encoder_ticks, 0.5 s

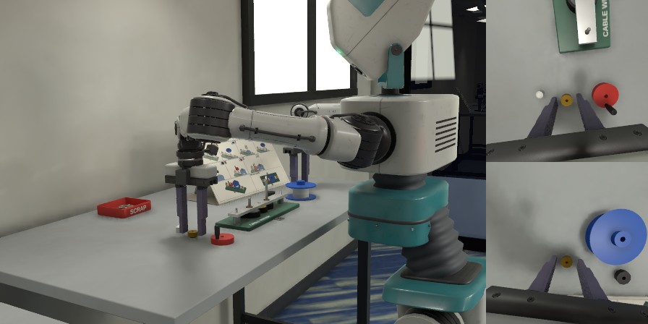R joints 96 53 -95 81 -87 90 -143, 527 -353 22, 0 0 -100, 15 99 0, 48. L joints 109 53 -112 99 -80 82 141, 472 285 22, 0 0 -100, -99 -12 0, 45. Torso joints 288. Base. Camera -409 1271 394, 58 -80 -15, -81 -59 -2
3137,2650,963,2972,1062,3067,418,48,3287,2646,773,3179,1140,2978,3649,45,288,0,0,2048

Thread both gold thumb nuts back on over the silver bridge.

3127,2649,960,2971,1058,3056,418,8,3286,2641,755,3178,1137,2959,3649,5,289,0,0,2048
